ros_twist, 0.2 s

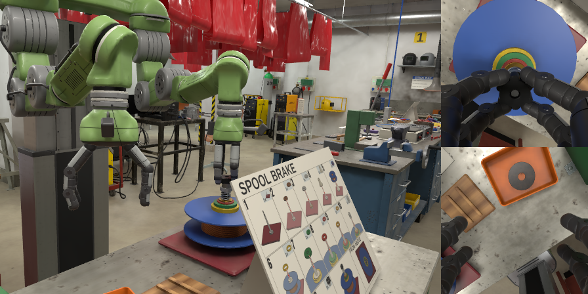R 566 -298 1050, 8 -5 -100, -58 -81 0, 96, tips 18 -56 146, 18 56 147, -18 56 147, -18 -56 146. L 565 30 1025, 1 1 -100, 54 -84 0, 9, tips 21 13 144, 18 -12 143, -18 -10 144, -18 15 145. Base. Camera 1067 -647 1254, -60 78 -18, 78 62 5

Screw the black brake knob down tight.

right_twist: {linear: {x: 0.001, y: -0.002, z: -0.001}, angular: {x: 0.00, y: 0.00, z: 0.00}}
right_gripper: {position: 0.096}
right_thumb: {thumb_x: 0.000, thumb_y: 0.000, thumb_z: 0.000}
right_index: {index_x: 0.000, index_y: 0.000, index_z: 0.000}
right_middle: {middle_x: 0.000, middle_y: 0.000, middle_z: 0.000}
right_ring: {ring_x: 0.000, ring_y: 0.000, ring_z: 0.000}
left_twist: {linear: {x: 0.002, y: -0.001, z: 0.042}, angular: {x: 0.00, y: 0.00, z: 0.00}}
left_gripper: {position: 0.060}
left_thumb: {thumb_x: -0.006, thumb_y: 0.094, thumb_z: 0.003}
left_index: {index_x: 0.000, index_y: -0.113, index_z: 0.004}
left_middle: {middle_x: 0.000, middle_y: -0.108, middle_z: 0.002}
left_ring: {ring_x: 0.000, ring_y: 0.080, ring_z: -0.002}
cmd_vel: {linear: {x: 0.000, y: 0.000}, angular: {z: 0.00}}
